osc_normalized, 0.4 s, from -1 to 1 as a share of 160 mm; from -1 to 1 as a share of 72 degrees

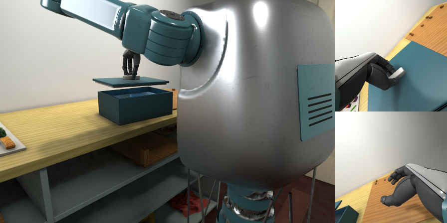R 536 -327 1011, 34 83 -44, 93 -37 0, 48, tips 15 15 124, 24 79 125, 6 78 125. L 527 120 970, 5 1 -100, -99 -9 -5, 11, tips 15 -33 124, 23 -59 125, 6 -60 125. Base. Camera -301 516 1068, 79 -56 -27, -57 -82 2

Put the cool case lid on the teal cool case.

[0.000, 0.000, 0.000, 0.000, 0.000, 0.000, 0.00, 0.000, 0.000, 0.000, 0.000, 0.000, 0.000, 0.000, 0.000, 0.000, -0.043, -0.074, -0.081, 0.001, -0.002, 0.008, 1.00, 0.000, 0.000, 0.000, 0.000, 0.000, 0.000, 0.000, 0.000, 0.000, 0.000, 0.000, 0.000]
